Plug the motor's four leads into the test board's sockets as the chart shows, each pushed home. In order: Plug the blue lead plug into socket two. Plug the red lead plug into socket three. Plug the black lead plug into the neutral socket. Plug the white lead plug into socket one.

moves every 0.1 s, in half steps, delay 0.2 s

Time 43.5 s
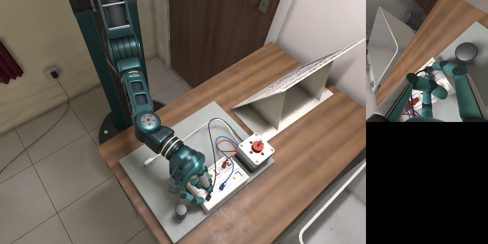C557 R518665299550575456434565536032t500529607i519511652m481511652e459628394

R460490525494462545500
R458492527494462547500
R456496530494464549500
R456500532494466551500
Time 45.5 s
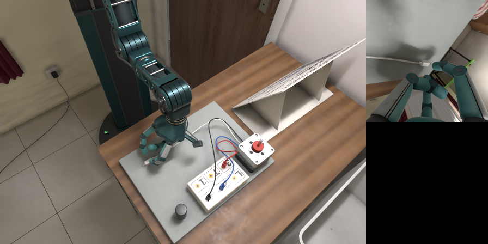C557 R481673329450578462438437452032t500529607i519511652m481511652e465629399

hold
R500510502
R500520502498500500500
R500526502
R500528500
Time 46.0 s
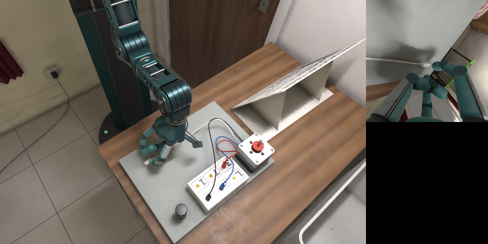C557 R481676329450578462438437453032t500529607i519511652m481511652e465629399

R500522500
R500512500
hold
hold
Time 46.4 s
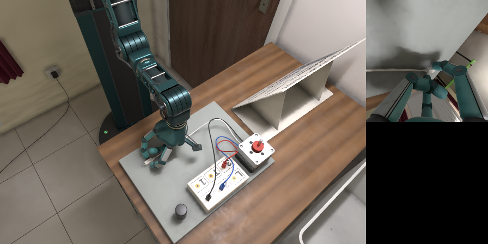C557 R481680329450578462438437453032t500529607i519511652m481511652e465630400

hold
Ri490494499m510494499
Ri485491492m515491492
Ri485492492m515492492
Ri486492491m514492491
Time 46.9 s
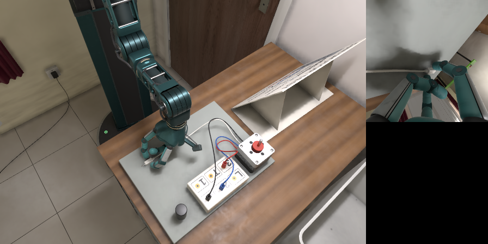C557 R481680330450578462438437453026t500529607i515509652m485509652e465630400

Ri486492491m514492491
Ri486492491
Rt500500498
Rt500500497
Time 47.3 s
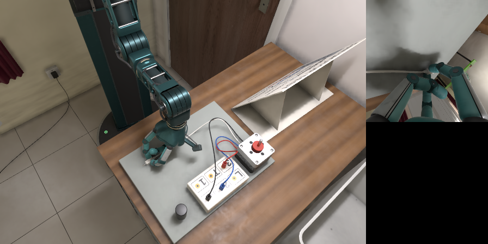C557 R481680329450578462438437453020t500529607i511507649m488507650e465630400

hold
Rt500500499m514492491
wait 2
R502494498500504496500
R504486496499508488500
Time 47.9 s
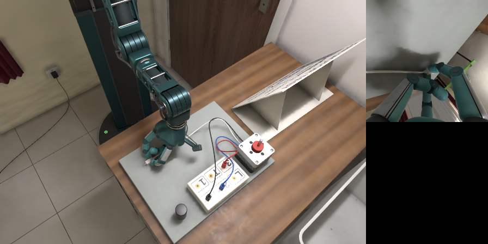C557 R481680329450578462438437453020t500529604i511507649m488507649e465630400

R513474487496514472500
R524464476495522458500
R535460467494528448500
R541462463493530442500
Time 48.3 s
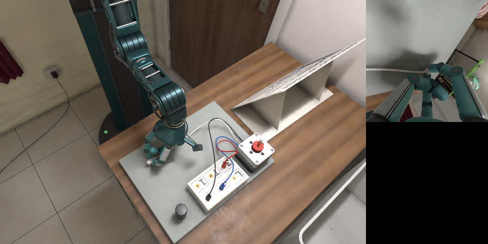C557 R485674326465587465419453464020t500529604i511507649m488507649e463630398

R543464460495530440500
R545466460497530440500
R545470462497530440500
R543476464497530440500
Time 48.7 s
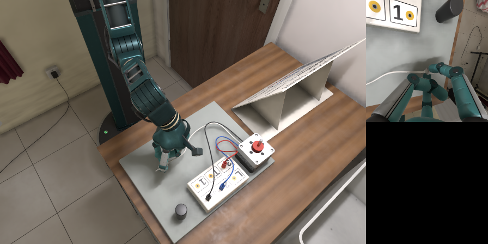C557 R495667318494594467402488484020t500529604i511507649m488507649e460629395

R542480469499530440500
R540484471501532440500
R538488473503532442500
R536492477505532441500
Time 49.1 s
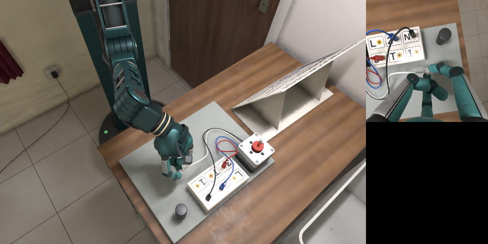C557 R505662311528589464406533507020t500529604i511507649m488507649e456630396

R533496483505532443500
R525502488506532447500
R515508493506530455500
R510508497505524467500
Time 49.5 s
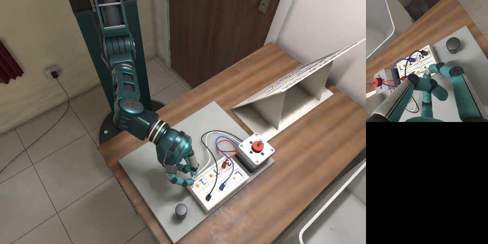C557 R513661307553574458432566530020t500529604i511507649m488507649e455631400

R506506500504514480500
R502504500501506490500
hold
hold
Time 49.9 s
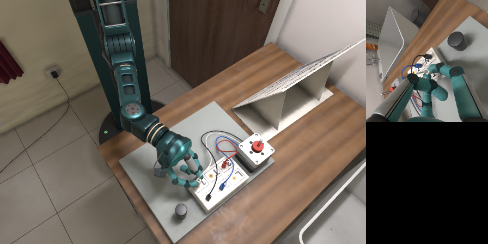C557 R514662306560565454449576540020t500529604i511507649m488507649e454632403

hold
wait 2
R500504500504500500500
R502508500506500498500
R502508500
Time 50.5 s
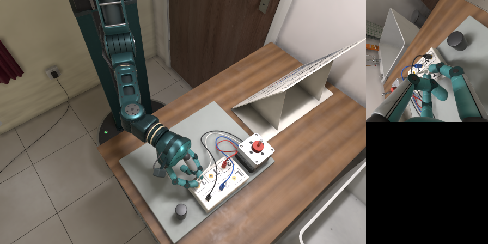C557 R514662306560566454449575541020t500529604i511507649m488507649e454632403

R500508500
R500508500
R500510500
R500512500
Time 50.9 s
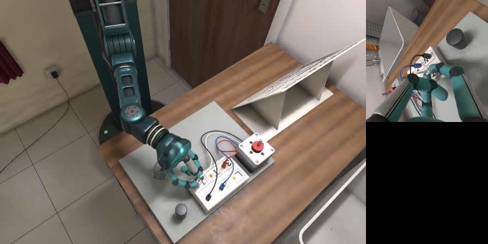C557 R514664306561566455449575542020t500529604i511507649m488507649e454632403

R500516500
R502520500
R502524500
R504522500
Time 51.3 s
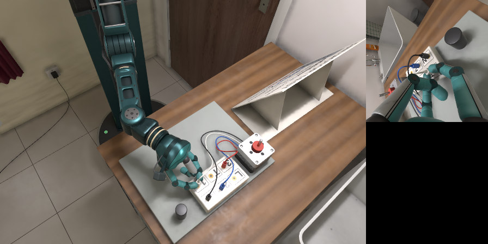C557 R514666306561565455450576541020t500529604i511506649m488507649e454632402

R504526500
R504526498
Rt500500501
R502518500
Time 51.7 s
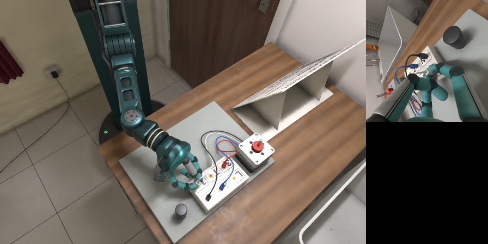C557 R514668306561565455450576541020t500529604i511506648m488507648e455632401

R500516502t500500502
R500508502t500500502
R502500502
R502500502
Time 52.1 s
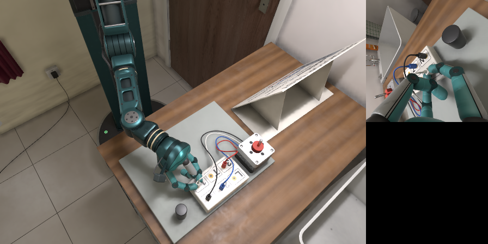C557 R514668306561565455450576541020t500529606i511506648m488507649e455632402

R500500500502500500500
hold
hold
Rt500500498i503502499m497501499
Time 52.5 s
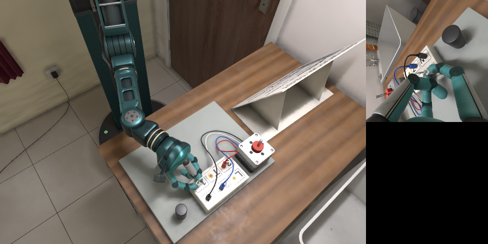C557 R514668306561566455449575542020t500529607i511506649m488507649e455632402

Ri507504499m493504499
Rt500500499
Rt500500501i507504498m493504498
Rt500500502i506504502m495503502
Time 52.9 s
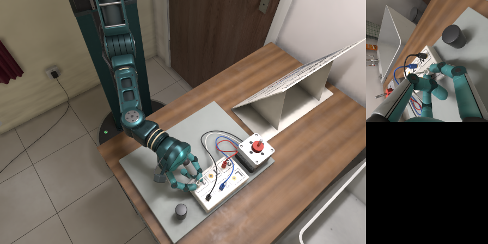C557 R514668306561566456449575542028t500529605i516509647m484510648e455632402

Rt500500501i503501503m499501503
Rt500499498i498499503m503498503
Ri497498502m503498502
Ri498499502m501499502
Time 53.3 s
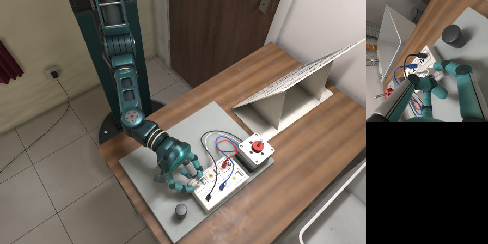C557 R514668306561566456449575542032t500529605i520511650m481511650e455632402

Rt500500499i500500502
hold
Rt500500501
hold
R498494504t500501502
R493484507t500501502
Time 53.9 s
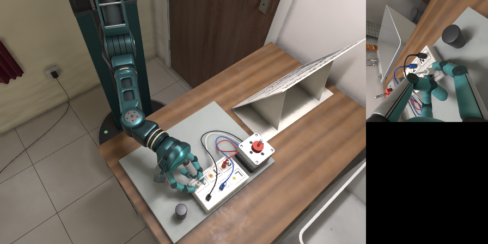C557 R514668306561566455449575542032t500529605i519511652m481511652e455632402

R479464516
R468444525
R459432533
R453428538
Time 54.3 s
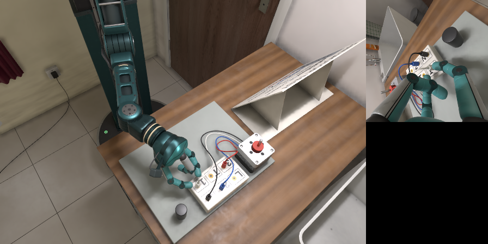C557 R510660309561566455449575542032t500530606i519511652m481511652e453633407

R451430538
R453434536
R460444529
R472458522
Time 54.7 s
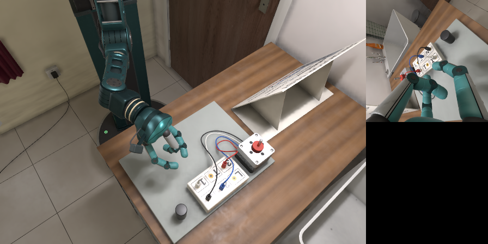C557 R498643318561566455450575542032t500530606i519511652m481511652e450635414

R483476513
R493488507
R498496502
hold
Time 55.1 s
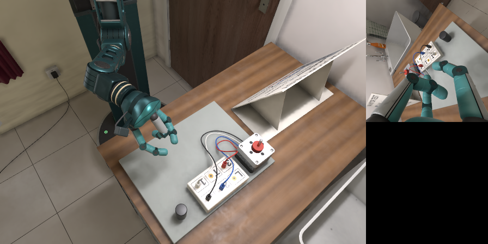C557 R495638321561566455449575542032t500530606i519511652m481511652e449635416

hold
hold
hold
hold
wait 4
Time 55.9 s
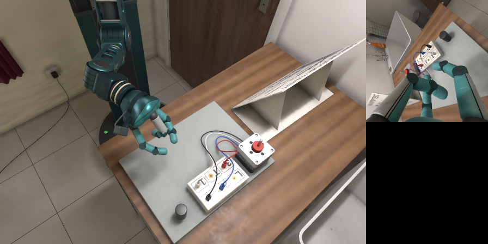C557 R495638321561566455449575542032t500530606i519511652m481511652e449635416

hold
hold
hold
hold
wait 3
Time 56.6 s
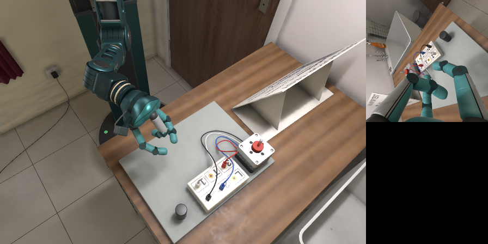C557 R495638321561566455449575542032t500530606i519511652m481511652e449635416

done
